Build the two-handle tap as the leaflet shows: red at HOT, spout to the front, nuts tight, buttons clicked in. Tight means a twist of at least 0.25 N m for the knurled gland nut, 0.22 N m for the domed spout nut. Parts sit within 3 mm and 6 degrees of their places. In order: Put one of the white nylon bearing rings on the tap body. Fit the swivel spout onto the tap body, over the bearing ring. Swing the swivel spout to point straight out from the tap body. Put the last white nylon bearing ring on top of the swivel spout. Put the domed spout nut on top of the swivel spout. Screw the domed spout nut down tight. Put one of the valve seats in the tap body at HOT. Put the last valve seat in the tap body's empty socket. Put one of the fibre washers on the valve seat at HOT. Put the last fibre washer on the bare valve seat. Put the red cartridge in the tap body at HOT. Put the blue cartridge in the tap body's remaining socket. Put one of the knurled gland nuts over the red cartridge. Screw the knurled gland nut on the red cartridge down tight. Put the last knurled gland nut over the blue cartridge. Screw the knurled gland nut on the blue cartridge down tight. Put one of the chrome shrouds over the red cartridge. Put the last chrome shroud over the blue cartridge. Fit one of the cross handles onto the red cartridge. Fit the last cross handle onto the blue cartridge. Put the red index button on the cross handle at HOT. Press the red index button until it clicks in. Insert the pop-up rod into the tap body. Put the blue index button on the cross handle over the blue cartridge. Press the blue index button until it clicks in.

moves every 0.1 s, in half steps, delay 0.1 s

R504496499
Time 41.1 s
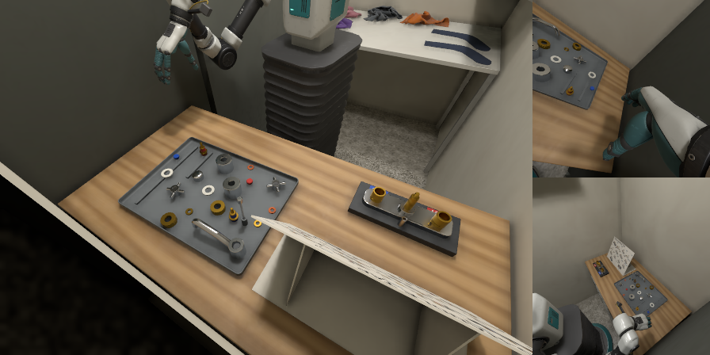C550 R428590447500600500434500425096t515488623i521606624m504606625r487607622l472604602e453603514

B500500503
B501502509
B502504518
B503505528
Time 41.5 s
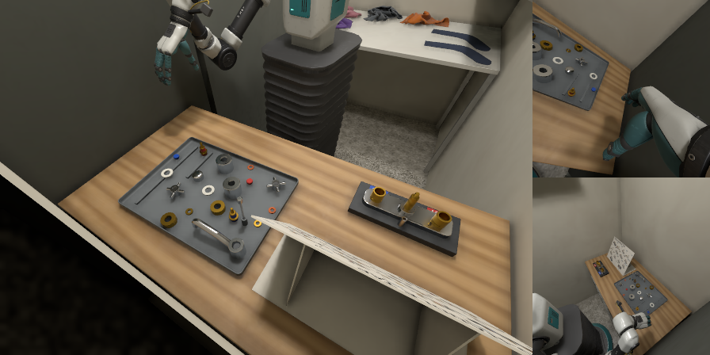C550 R430590445501600500436500423096t515488623i521606624m504606625r487607622l472604602e453603512

R504498497 B504507537
B504509545
B505510553
B505511560
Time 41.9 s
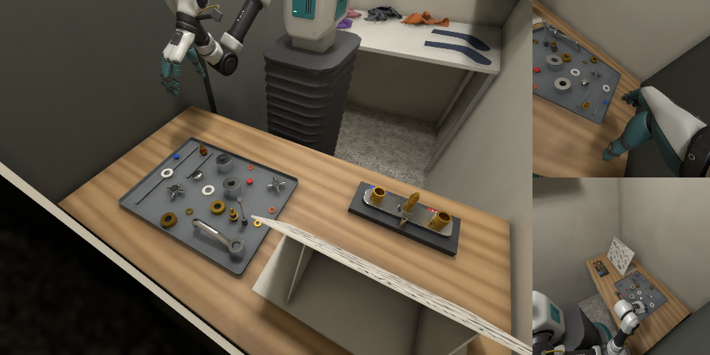C550 R442590426501600500447500415096t515488623i521606624m504606625r487607622l472604602e456603495

B506513566
B507514572
B507515577
B507515579
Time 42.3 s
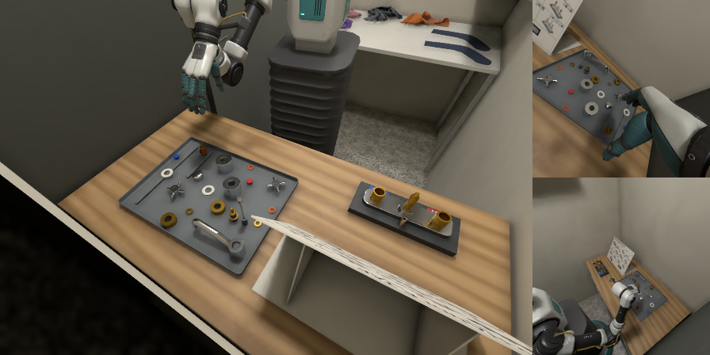C550 R462590404500600500463500407096t515488623i521606624m504606625r487607622l472604602e462603478

B507516582
B507516583
B507516582
B508516582
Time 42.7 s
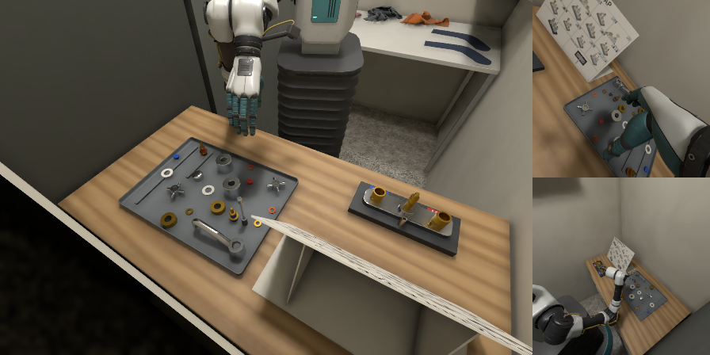C550 R499590380500600500490500400096t515488623i521606624m504606625r487607622l472604602e481603448

B507516579
B507515576
B506514571
B506513567
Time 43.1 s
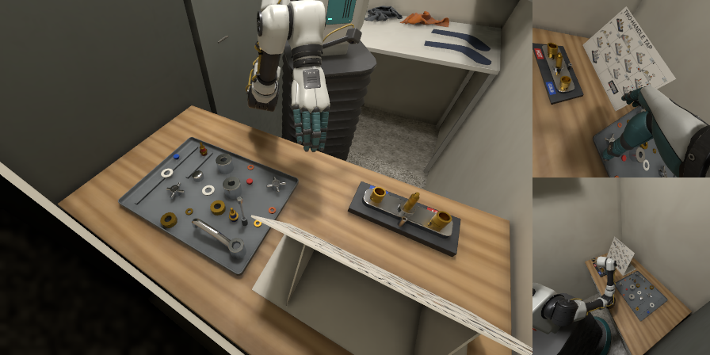C550 R530590368500600500510500401096t515488623i521606624m504606625r487607622l472604602e496603434

B505511560
B505510554
B504509545
B504507537
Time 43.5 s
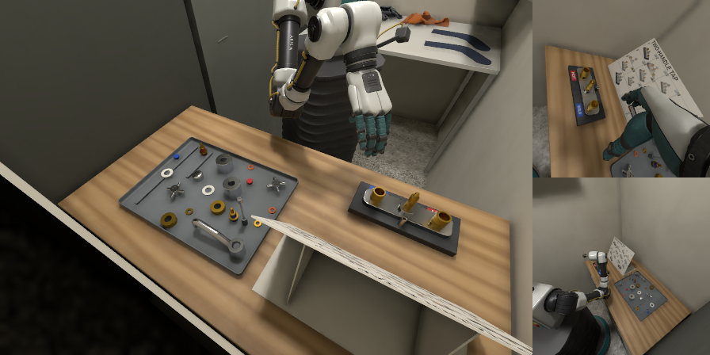C550 R558590364500600500527500404096t515488623i521606624m504606625r487607622l472604602e513603421

B503505529
B502503519
B501502510
hold
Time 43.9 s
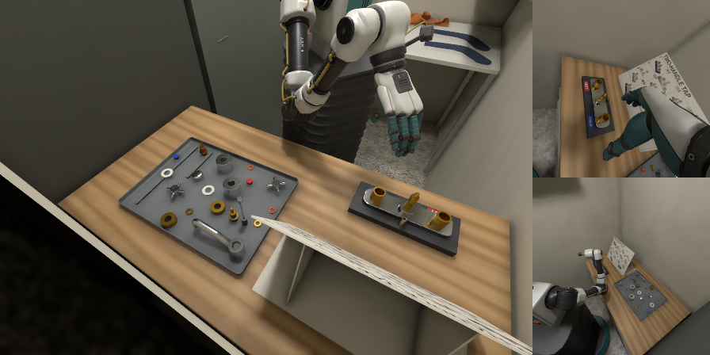C550 R571590363500600500535500406096t515488623i521606624m504606625r487607622l472604602e523603416

hold
R503496503
hold
hold
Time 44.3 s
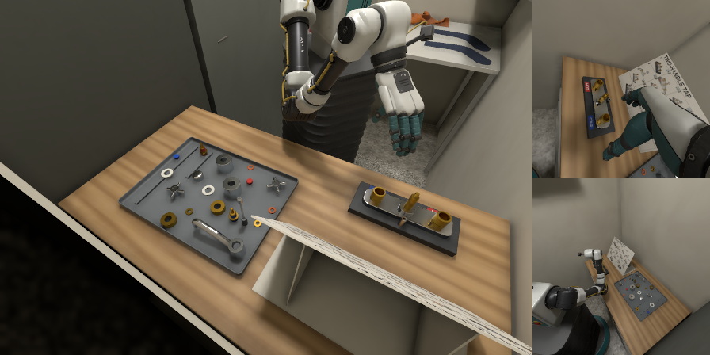C550 R570590364500600500535500406096t515488623i521606624m504606625r487607622l472604602e523603416

R503496503
R501484504e496488501
R501468504e496470501
R500450503e496454501
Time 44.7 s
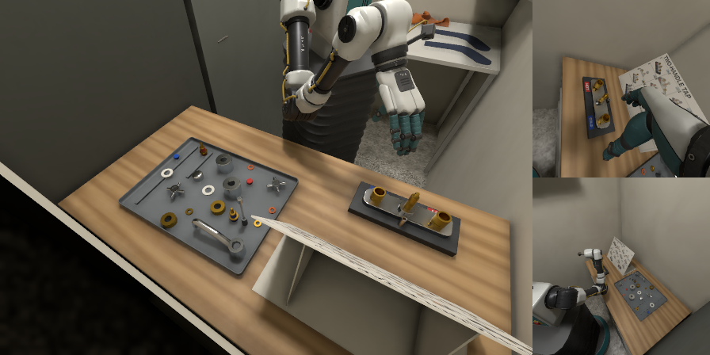C550 R571588364500600500535500406096t515488623i521606624m504606625r487607622l472604602e524603416

R500444503e497448500
R501446502e496450501
R503452503e495452504
R503454503e494454505
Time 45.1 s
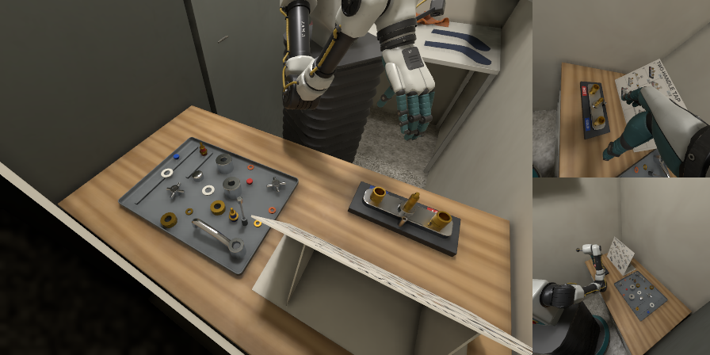C550 R570577364500600500535500406096t515488623i521606624m504606625r487607622l472604602e524590416

R503454503e494454505
R501458502e492456506
R501468504e490464510
R501484504
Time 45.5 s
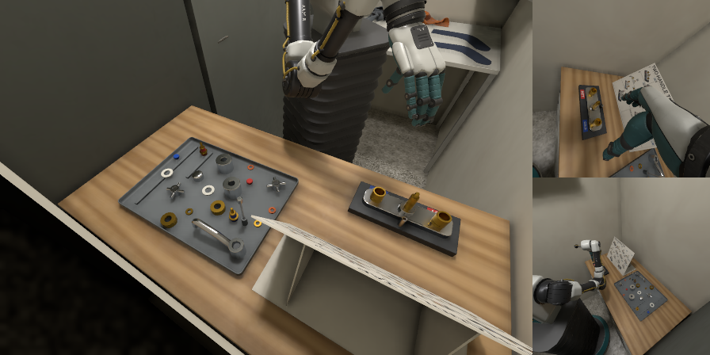C550 R570569363500600500535500406096t515488623i521606624m504606625r487607622l472604602e524583417

hold
hold
hold
hold
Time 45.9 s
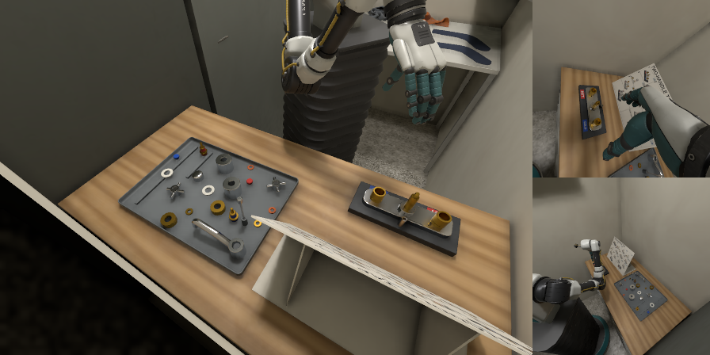C550 R570569364500600500535500406096t515488623i521606624m504606625r487607622l472604602e523581418

hold
hold
R503496503500500497500
hold
R504498505501502494500
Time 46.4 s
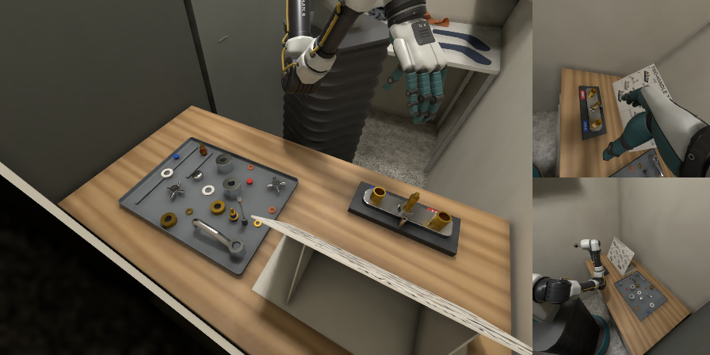C550 R571568364502600501535500406096t515488623i521606624m504606625r487607622l472604602e523581418

R507498505502502493500
R508500506502502490500
R509500508504502489500
R510502510504502486500
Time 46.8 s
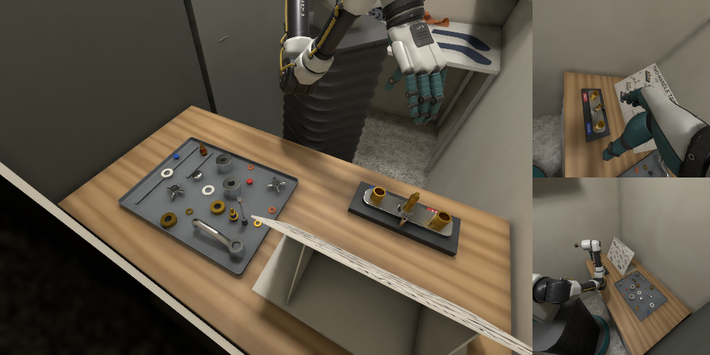C550 R572569364507600502534499406096t515488623i521606624m504606625r487607622l472604602e522581418

R513502510506502482500
R515502511507504481500
R516500513509504480500
R516498516509504477500
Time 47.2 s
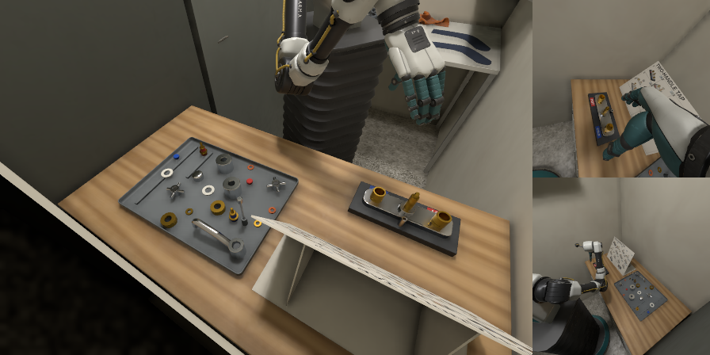C550 R575570366519598506532500405096t515488623i521606624m504606625r487607622l472604602e519582420

R517498520512506474500
R517496520515506472500
R518494522519506469500
R516492523522508467500
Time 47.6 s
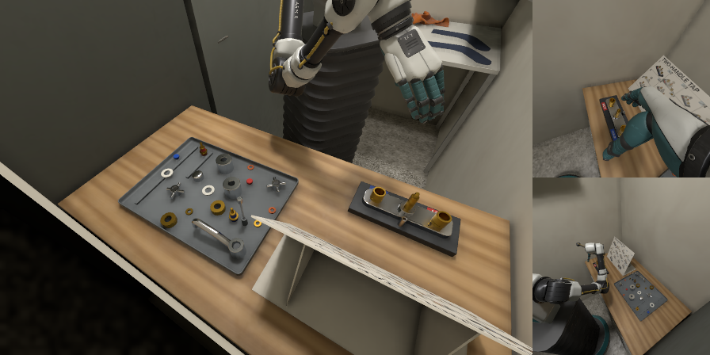C550 R578570370537592514528503404096t515488623i521606624m504606625r487607622l472604602e514583421

R516488526526510466500
R514484527529510463500
R513480528533510462500
R509476529537512459500
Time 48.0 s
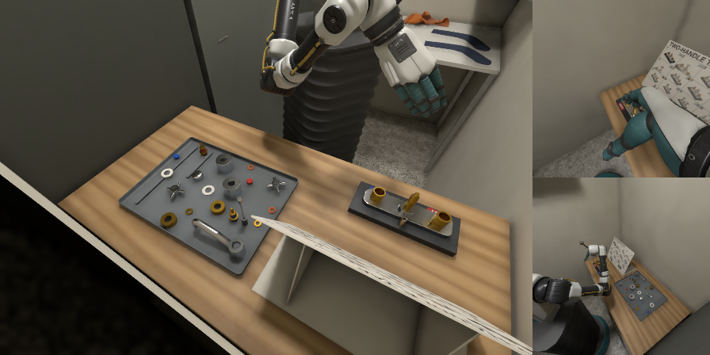C550 R582567375560576527524515404096t515488623i521606624m504606625r487607622l472604602e508584424

R506472529541512458500
R502466527545514457500
R499462524551514458500
R493456519555514457500
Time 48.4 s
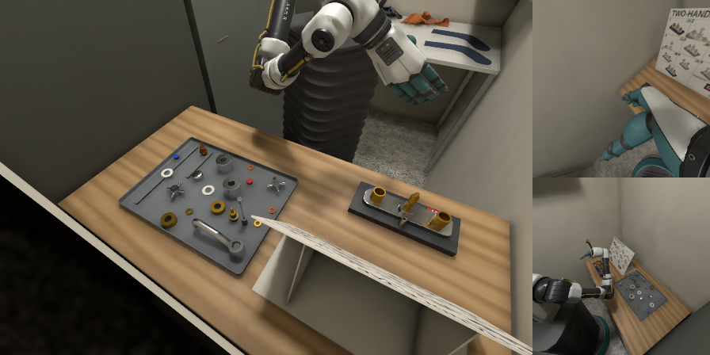C550 R584560380581545538523536410096t515488623i521606624m504606625r487607622l472604602e500584427

R489452515560516456500
R482448510565516456500
R476446502571516457500
R469444494575516456500
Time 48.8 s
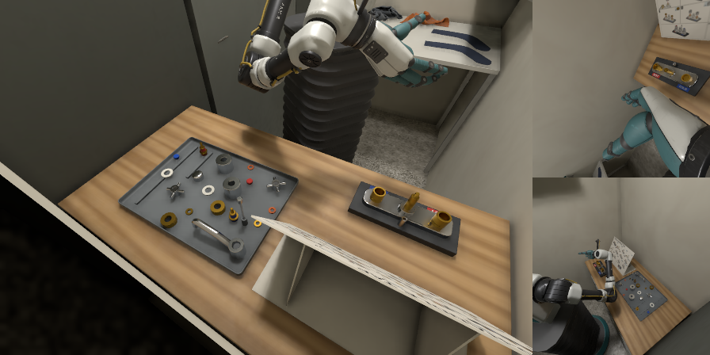C550 R580548382593495537530567433096t515488623i521606624m504606625r487607622l472604602e490583431

R463444487580516455500
R457446476584514457500
R449450467588514456500
R444454458591514456500
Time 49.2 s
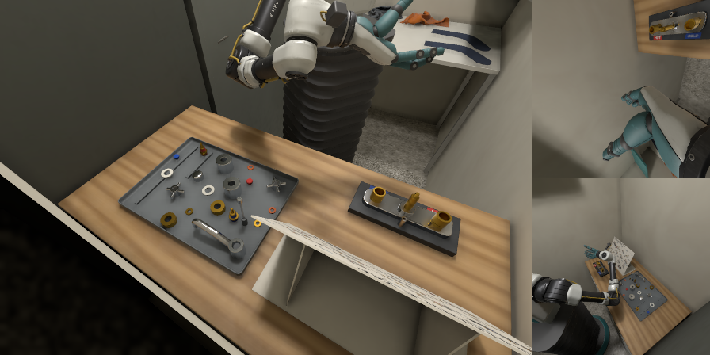C550 R571535376587452511549583474096t515488623i521606624m504606625r487607622l472604602e481580435

R438460450595514455500
R434468443597512454500
R429478436598512452500
R424488430600510451500
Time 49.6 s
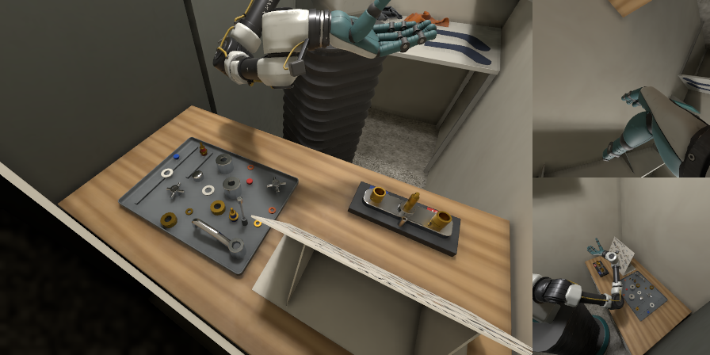C550 R558529365570436469570569516096t515488623i521606624m504606625r487607622l472604602e475577438

R422498427601510450500
R420510426603510449500
R419520427603508446500
R419530430602510444500
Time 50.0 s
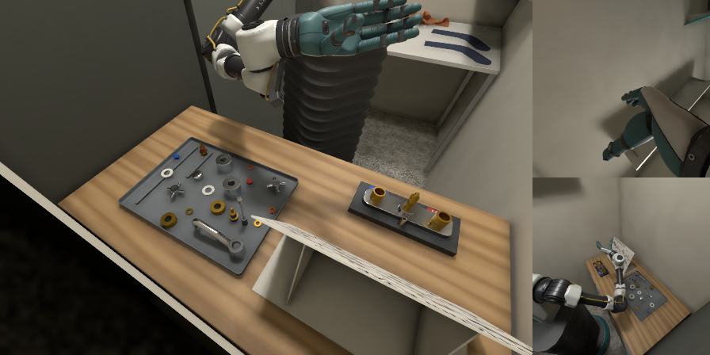C550 R540530348546455423588517543096t515488623i521606624m504606625r487607622l472604602e467571442

R420538434601510443500
R421548438599512441500
R420554444600514438500
R421562448598516437500
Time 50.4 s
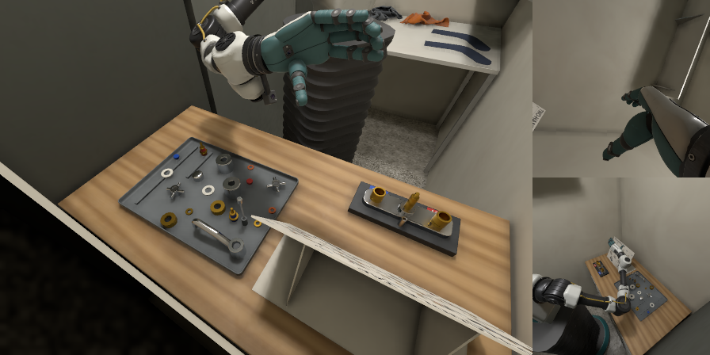C550 R522541334531503405585454526096t515488623i521606624m504606625r487607622l472604602e460565444

R422568456596520434500
R421574461594524432500
R423578470593530434500
R423582476593536434500
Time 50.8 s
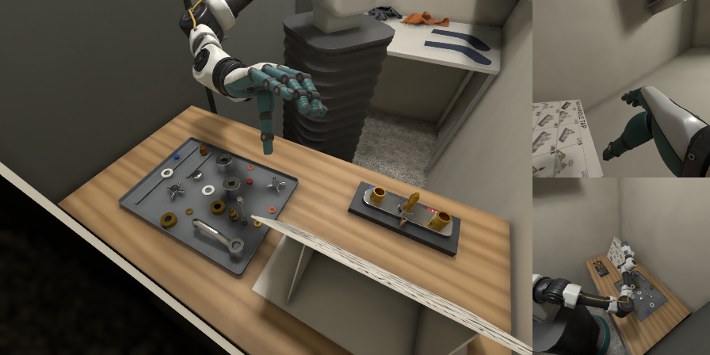C550 R504560325533555423547420462096t515488623i521606624m504606625r487607622l472604602e454555446

R425582484587542439500
R426582492580546449500
R429576499569548461500
R435568507560548472500
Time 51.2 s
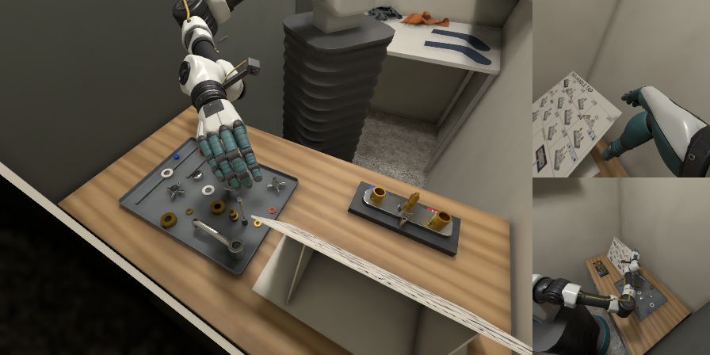C550 R490576323539576448506442419096t515488623i521606624m504606625r487607622l472604602e452551446

R442560512550546482500
R445550515542544491500
R444544517537542498500
R447538521533540502500
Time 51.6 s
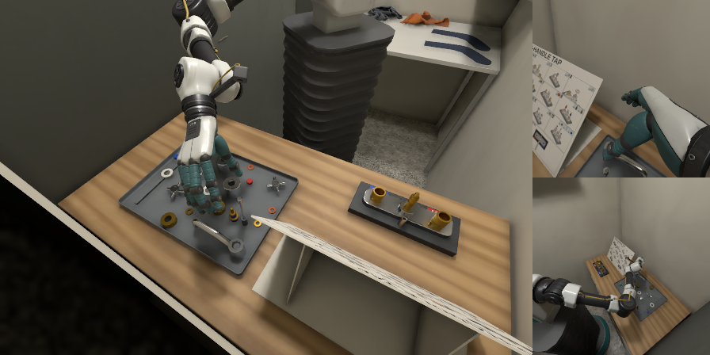C550 R477589326535586464472473408096t515488623i521606624m504606625r487607622l472604602e452551446

R449530524529538504500
R451524525525536505500
R452522527524536506500
R456518529522536505500
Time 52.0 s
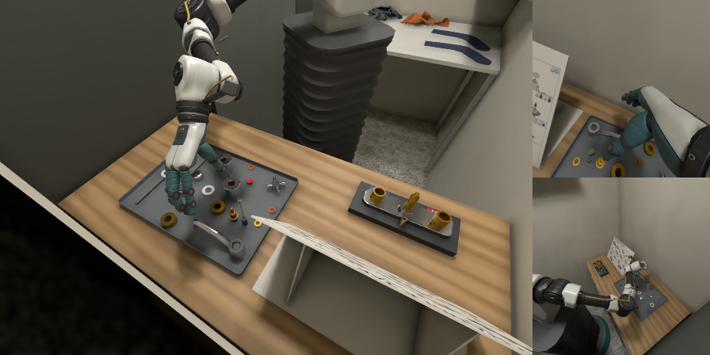C550 R466596331525593474448490415096t515488623i521606624m504606625r487607622l472604602e453553446

R460514530521536506500
R461510532519534507500
R464508532516532507500
R467506532515532506500
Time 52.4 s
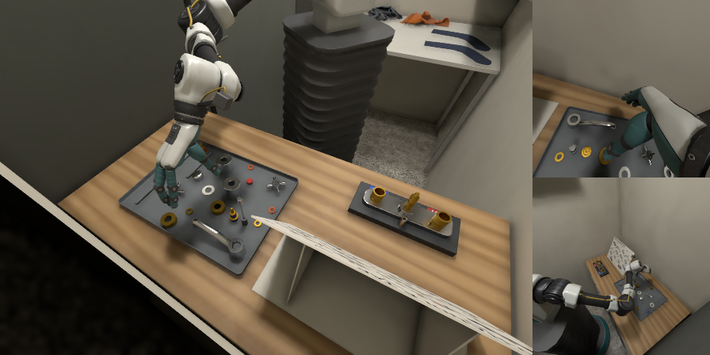C550 R456600338515597483427499432096t515488623i521606624m504606625r487607622l472604602e455556445

R470502533515530506500
R474500532514528507500
R476500530512526505500
R479500531511526507500
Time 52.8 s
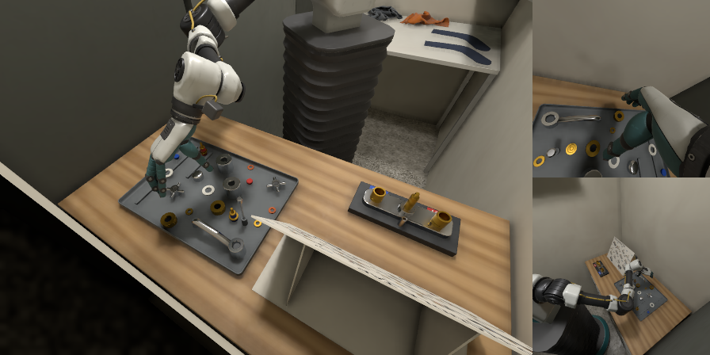C550 R451601343509599489416502446096t515488623i521606624m504606625r487607622l472604602e456557444

R482496528511524507500
R486496527509522505500
R486496524508520504500
R488494523507518505500
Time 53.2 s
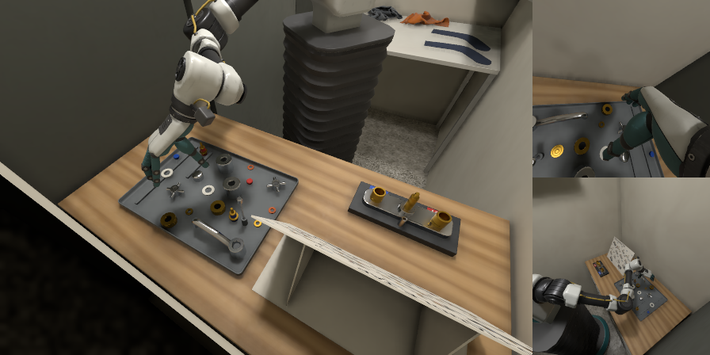C550 R446601349504600495408502461096t515488623i521606624m504606625r487607622l472604602e458560443

R491494520507516505500
R493494519505512503500
R494496515504510502500
R496494514503508503500
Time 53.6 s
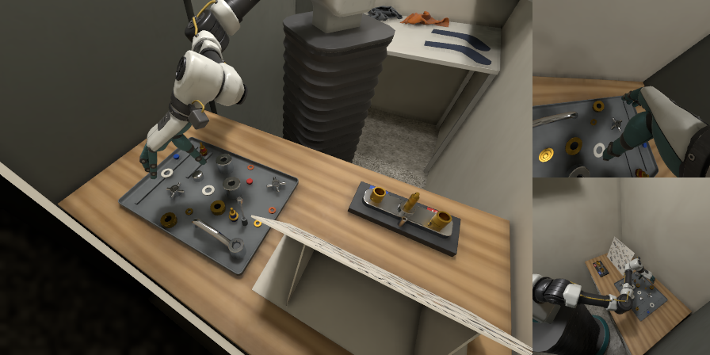C550 R444601353501600499404501471096t515488623i521606624m504606625r487607622l472604602e459561442

R498496510503506503500
R501496507501504502500
R501496504
hold
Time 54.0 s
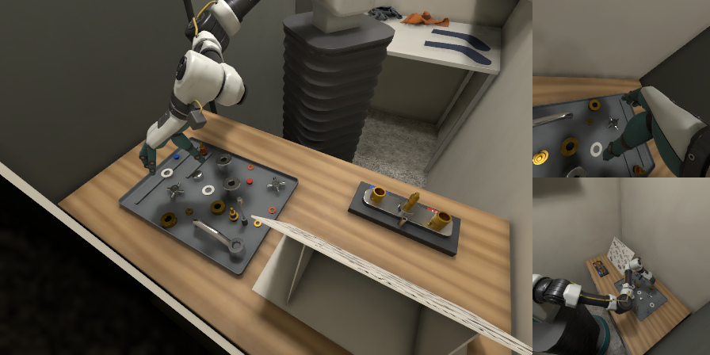C550 R443601355500600500403500475096t515488623i521606624m504606625r487607622l472604602e459560442

R501496502
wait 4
R504494502
hold
R503494503
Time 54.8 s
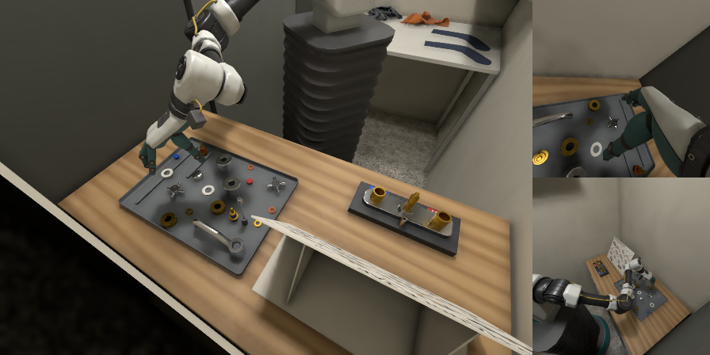C550 R443601355500600500403500475096t515488623i521606624m504606625r487607622l472604602e459560442

hold
hold
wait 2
Ri498500500m500487500r500495501
Ri496500500m500461491r500472499l501485506
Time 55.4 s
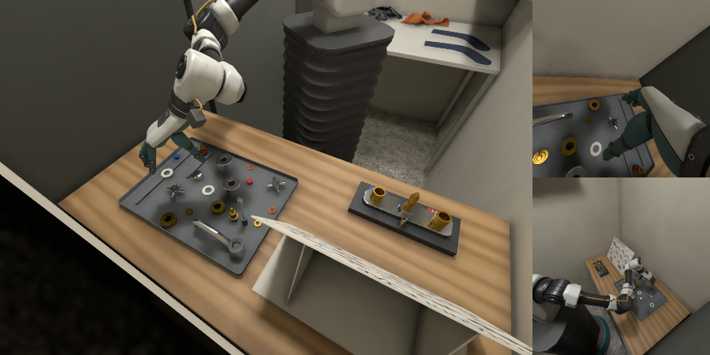C550 R443600355500600500403500475096t515488623i521606624m504606625r487607622l472604602e458560443

Ri495500500m501444468r501440477l505454502
Rm502454454r502442452l507437477
Ri498500500m502478460r505467448l506453454
Rr503493469l504482458
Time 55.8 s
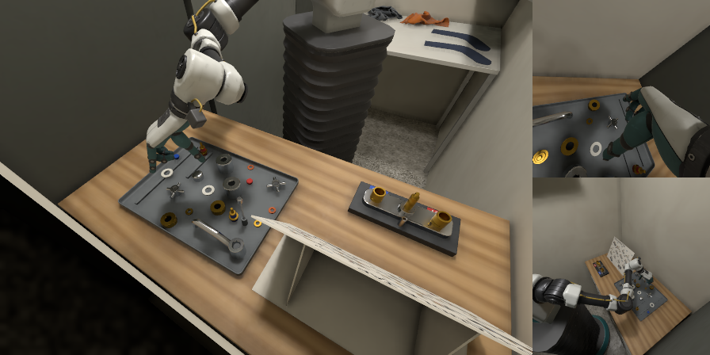C550 R443600355500600500403500475074t515488623i516604624m505549595r488547599l475557603e458560443

Rr500499492
Rr500500498l501500496
R504498502t500509501i500491501r499500497l501501498
R505506506500498500500t500512501i500489501l500501498
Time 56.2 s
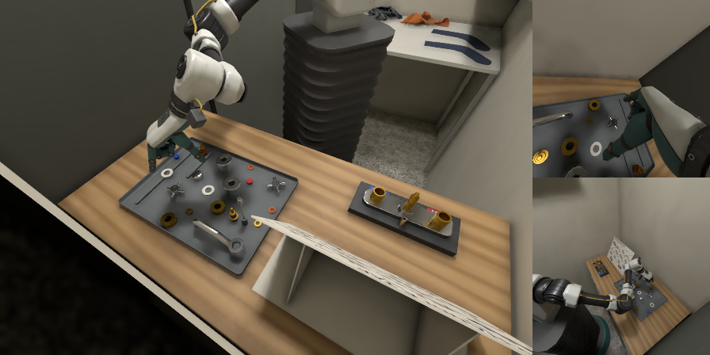C550 R443600355500600500403500475072t515488623i515606624m506544575r490540569l479538562e458560443

R506512508500496500500t500513501i500487500l500501498
R508516509500496500500t500510496i500487490
R509520511501494502500t500511490i500486484
R510528512501492502500t500513483i500489484
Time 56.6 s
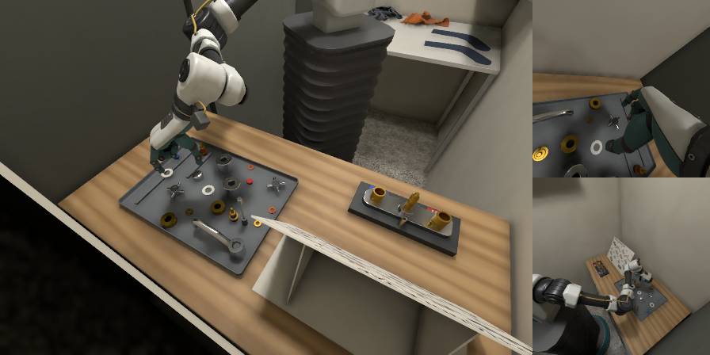C550 R444603356500600500404500473048t515503624i515588623m506544574r490540566l479539560e457560444

R511534517500490500500t500508487i500497492
R512538518500490500500t500505492i500498497
R512538518500490500500t500503499i501497499m500500499
R514542517500488500500t500501499i500499500m500499500
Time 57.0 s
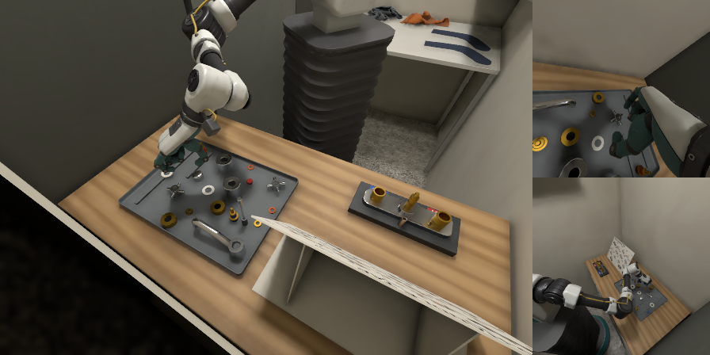C550 R446610359500600500406500467031t516515608i516578608m506544574r490540566l479539560e456560448

R515542518500488500500
R515544518500488500500
R512542518500488500500
R511540517500490500500
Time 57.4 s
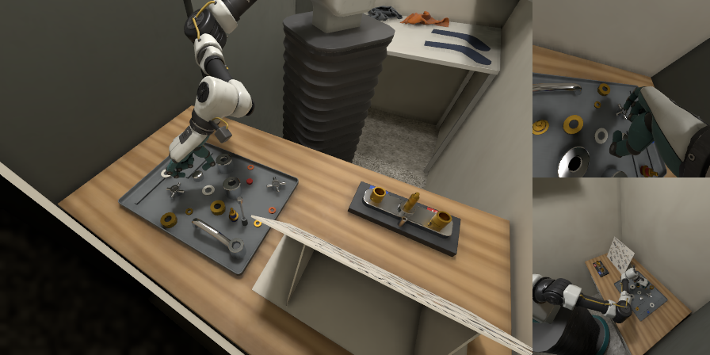C550 R449620363500600500409500459029t516516607i516577608m506543574r490540566l479539560e456564454

R513536515500492500500
R513538515500492500500
R510534512500492500500
R506526508
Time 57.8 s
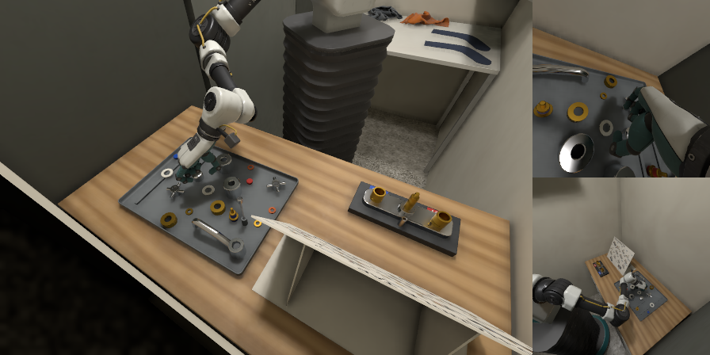C550 R451628365500600501411500454029t516516607i516577608m506543574r490540566l479539560e458568457

R504518502
R502512499
R503510500
hold
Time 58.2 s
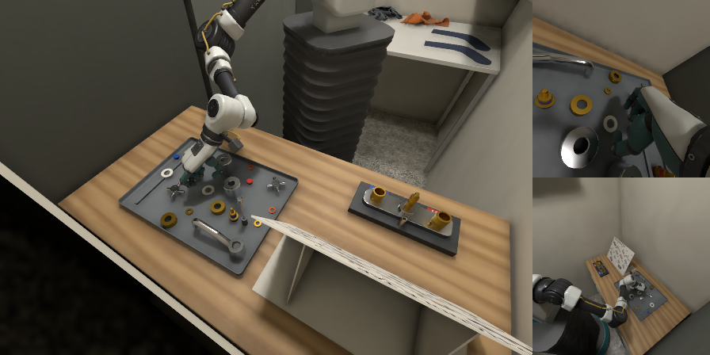C550 R451633366500600501412500452029t516516607i516577608m506543574r490540566l479539560e460572458

R501502502
hold
hold
hold
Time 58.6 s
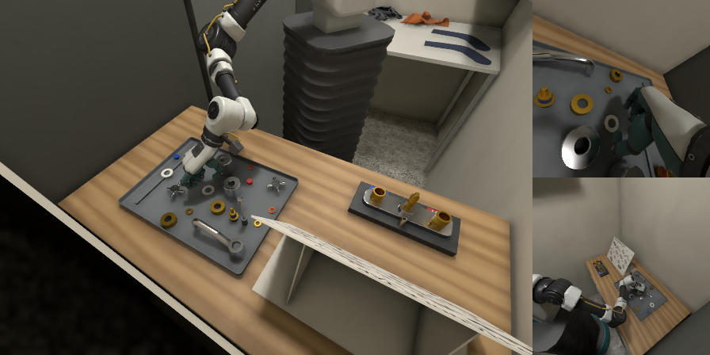C550 R451634366500600501412500452029t516516607i516577608m506543574r490540566l479539560e461573458

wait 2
R503498500
R503504500498498501500
R503508500
R503510500
R502508499
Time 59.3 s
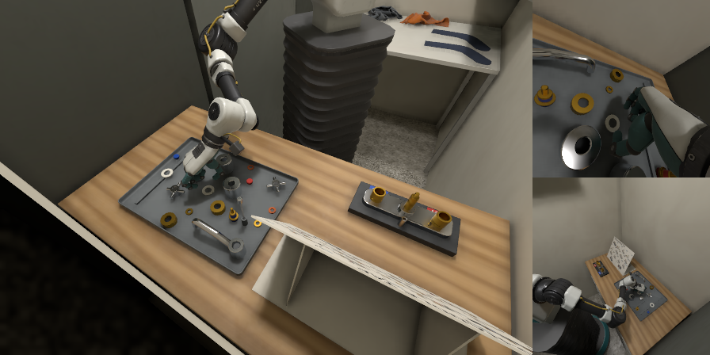C550 R451635366499600500413500451029t516516607i516577608m506543574r490540566l479539560e462574459

R502508499
R503508500
R503508500
R501510502
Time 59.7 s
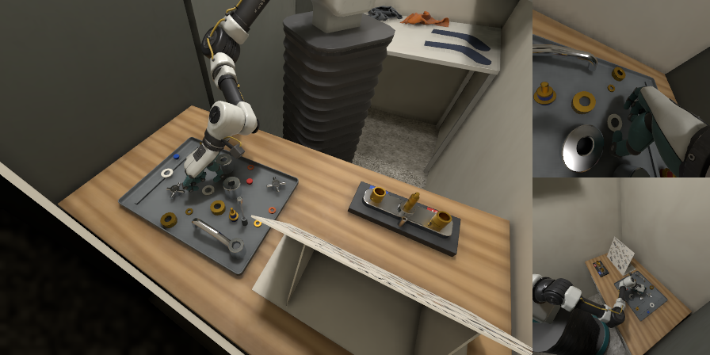C550 R451638366499600500413500451029t516516607i516577608m506543574r490540566l479539560e464576459

R501510502
R503510500
R502508499
R502508499
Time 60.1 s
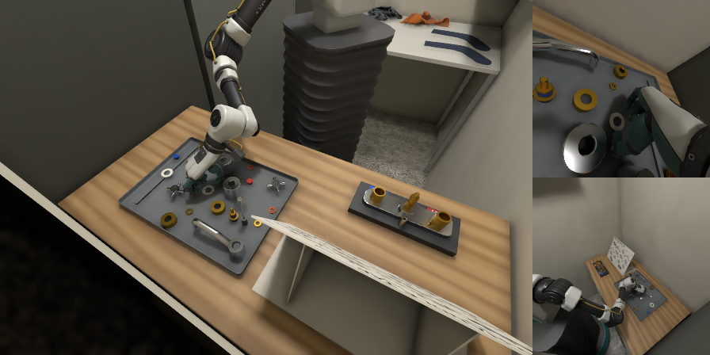C550 R451640366499600500413499451029t516516607i516577608m506543574r490540566l479539560e466578459

R501506502
hold
hold
hold
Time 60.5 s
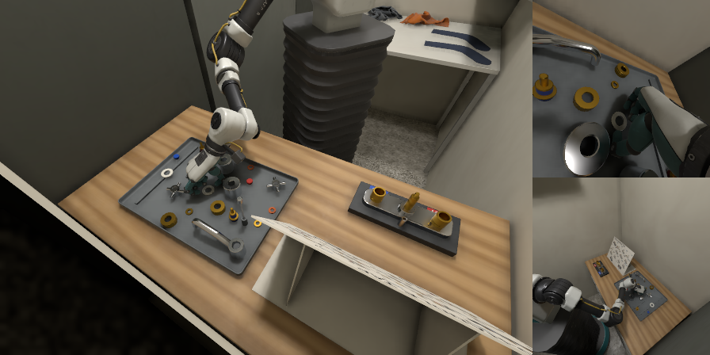C550 R451642366499600500413499451029t516516607i516577608m506543574r490540566l479539560e467580459

hold
hold
R502496499
hold
R502496499
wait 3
R503498500
hold
R503500500
